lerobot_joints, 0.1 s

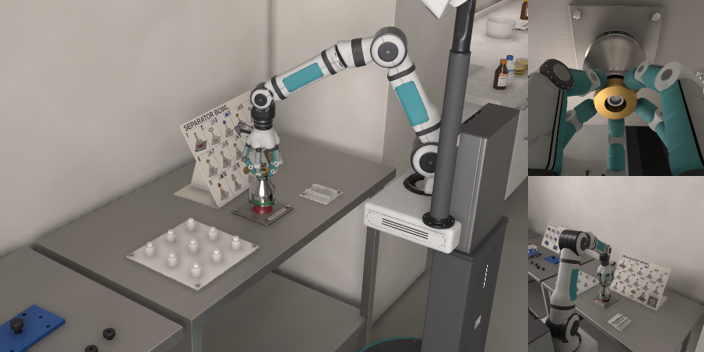R joints -25 19 102 0 59 167, 531 217 1021, 0 0 -100, -79 -61 0, 39, tips 0 -28 146, 26 -9 146, 16 22 147, -16 22 147, -27 -8 146. Torso joints 661. Base. Camera -692 1875 2007, 53 -72 -44, -80 -59 1
{"j1.pos": -24.6, "j2.pos": 18.9, "j3.pos": 102.3, "j4.pos": 0.2, "j5.pos": 58.9, "j6.pos": 166.9, "grip.pos": 25, "thumb_x.pos": 0.0, "thumb_y.pos": -28.0, "thumb_z.pos": 146.3, "index_x.pos": 25.6, "index_y.pos": -9.1, "index_z.pos": 146.1, "middle_x.pos": 16.0, "middle_y.pos": 22.0, "middle_z.pos": 146.6, "ring_x.pos": -15.6, "ring_y.pos": 22.0, "ring_z.pos": 146.7, "little_x.pos": -26.8, "little_y.pos": -7.9, "little_z.pos": 146.0, "t1.pos": 661.5, "forward.pos": 0.0, "left.pos": 0.0, "turn_left.pos": 0.0}

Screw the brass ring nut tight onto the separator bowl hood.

{"j1.pos": -24.6, "j2.pos": 19.0, "j3.pos": 102.3, "j4.pos": 0.1, "j5.pos": 58.9, "j6.pos": 168.0, "grip.pos": 25, "thumb_x.pos": 0.0, "thumb_y.pos": -28.7, "thumb_z.pos": 145.3, "index_x.pos": 26.3, "index_y.pos": -9.0, "index_z.pos": 145.1, "middle_x.pos": 16.0, "middle_y.pos": 22.4, "middle_z.pos": 145.6, "ring_x.pos": -16.5, "ring_y.pos": 21.9, "ring_z.pos": 145.7, "little_x.pos": -26.1, "little_y.pos": -8.1, "little_z.pos": 145.4, "t1.pos": 661.5, "forward.pos": 0.1, "left.pos": -0.1, "turn_left.pos": 0.0}
